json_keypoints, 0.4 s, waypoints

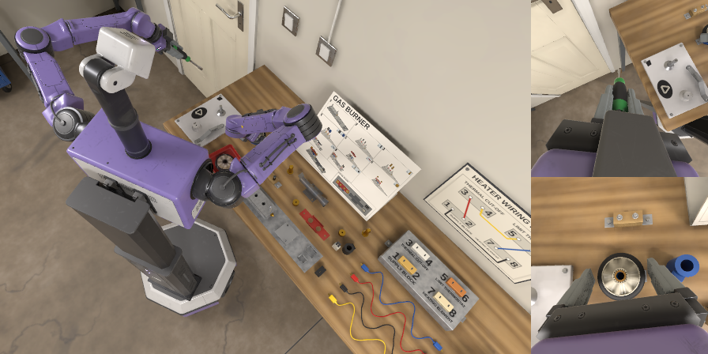R 490 -166 39, 54 -19 -82, -32 -95 1, 94. L 602 239 211, 40 -42 -82, -85 -50 -16, 25. Base. Camera -275 -451 1250, 44 13 -89, 40 -92 7
{"right": {"points": [425.2, -143.7, 137.6, 508.5, -112.2, 39.0, 472.3, -220.1, 39.6]}, "left": {"points": [554.5, 289.6, 309.3, 582.9, 227.8, 207.9, 621.2, 250.4, 214.9]}, "base": [0.0, 0.0, 0.000]}

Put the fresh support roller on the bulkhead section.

{"right": {"points": [425.2, -143.8, 144.4, 503.1, -128.3, 46.0, 477.7, -204.0, 46.4]}, "left": {"points": [554.3, 289.9, 309.5, 589.6, 232.1, 209.4, 614.3, 246.6, 213.9]}, "base": [-0.1, 0.0, 0.000]}
